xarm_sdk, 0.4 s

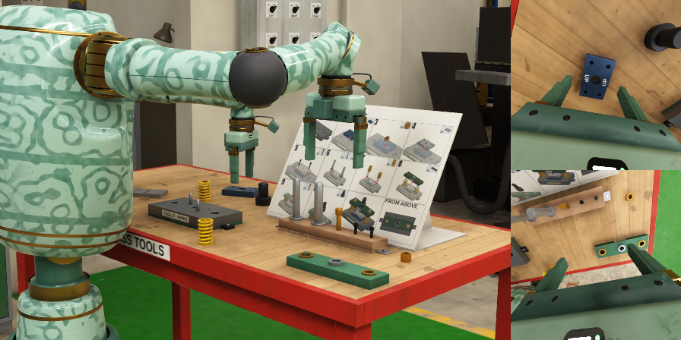R 437 -379 194, -1 0 -100, 26 -97 -1, 110. L 548 212 52, 0 0 -100, -78 -62 0, 84. Base. Camera -397 -1616 439, 47 87 -18, 88 -47 0
right.set_servo_cartesian([437.5, -379.1, 194.3, -179.7, 0.6, 15.0])
right.set_gripper_position(850)
left.set_servo_cartesian([547.6, 212.4, 51.6, -179.9, 0.2, -51.5])
left.set_gripper_position(646)
base.move(0.0, 0.0, 0.0)

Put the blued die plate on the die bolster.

right.set_servo_cartesian([437.5, -378.9, 194.0, -179.6, 0.7, 15.0])
left.set_servo_cartesian([547.0, 212.0, 15.3, -179.9, 0.1, -51.5])
base.move(0.2, 0.1, 0.0)
